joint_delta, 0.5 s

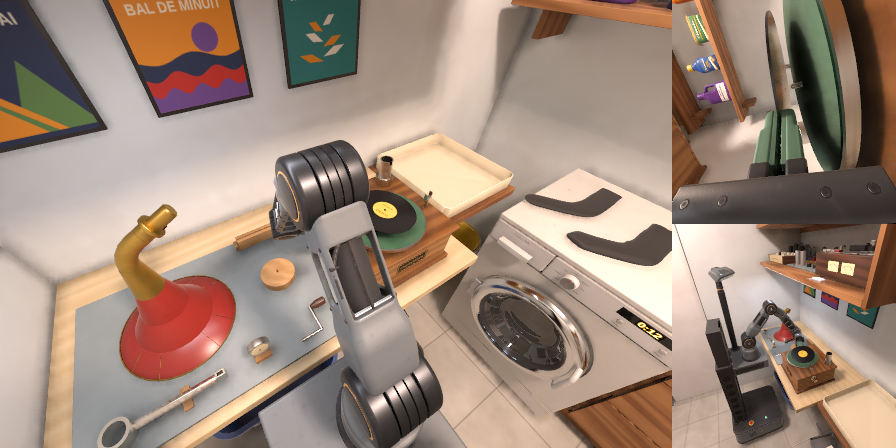R joints 2 32 114 -76 90 58, 428 -196 208, -24 -96 -13, 4 12 -99, 2. Torso joints 535. Base. Camera 9 124 714, 59 -36 -72, -52 -85 0

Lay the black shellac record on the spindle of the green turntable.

R499518501498501522499 B500500500
